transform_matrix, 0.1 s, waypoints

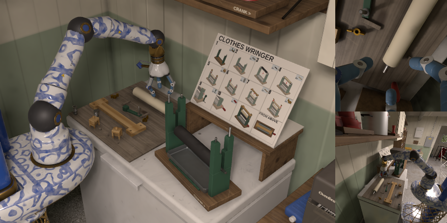R 621 38 136, 7 -2 -100, 100 -6 7, 62, tips 0 -39 147, 34 20 146, -34 20 147. Base. Camera -438 -1190 1121, 55 62 -56, 74 -67 -1
matrix: 0.061 0.996 0.069 0.621 0.998 -0.060 -0.018 0.038 -0.014 0.070 -0.997 0.136; gripper: 0.062; thumb: 0.000 -0.039 0.147; index: 0.034 0.020 0.146; middle: -0.034 0.020 0.147
base: 0.000 0.000 0.000

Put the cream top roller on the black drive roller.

matrix: 0.015 1.000 0.017 0.647 1.000 -0.015 -0.003 0.117 -0.002 0.017 -1.000 0.087; thumb: 0.000 -0.040 0.146; index: 0.034 0.019 0.146
